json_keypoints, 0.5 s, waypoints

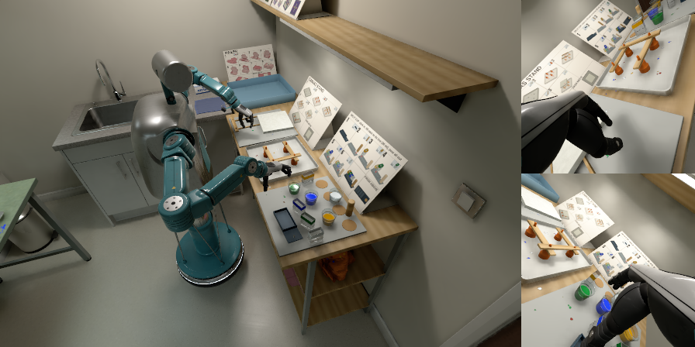R 403 -345 1072, 19 7 -98, 92 33 21, 96, tips 15 -12 123, 21 106 124, 4 106 125. L 414 267 985, 1 0 -100, -89 46 -1, 15, tips 16 -26 124, 15 -68 125, 7 -43 74. Base. Camera 169 -1118 1832, 16 73 -66, 96 -27 -6
{"right": {"points": [379.5, -353.3, 1189.2, 349.4, -363.9, 1059.8, 456.2, -325.6, 1083.8], "thumb": [15.0, -12.0, 123.1], "index": [21.2, 105.6, 124.3], "middle": [4.1, 106.3, 125.3]}, "left": {"points": [413.0, 267.1, 1105.0, 398.4, 275.2, 984.9, 429.3, 259.0, 985.1], "thumb": [15.6, -25.9, 124.3], "index": [15.1, -68.1, 125.4], "middle": [6.6, -43.4, 73.8]}, "base": [0.0, 0.0, 0.000]}

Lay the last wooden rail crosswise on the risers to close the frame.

{"right": {"points": [379.4, -353.0, 1189.3, 349.2, -363.8, 1059.9, 456.1, -325.5, 1083.9]}, "left": {"points": [359.4, 426.5, 1091.8, 342.3, 426.4, 971.7, 376.6, 426.5, 971.8], "thumb": [15.5, -26.0, 124.3], "index": [14.8, -67.6, 125.3], "middle": [6.5, -43.5, 74.0]}, "base": [-0.1, 0.2, 0.000]}
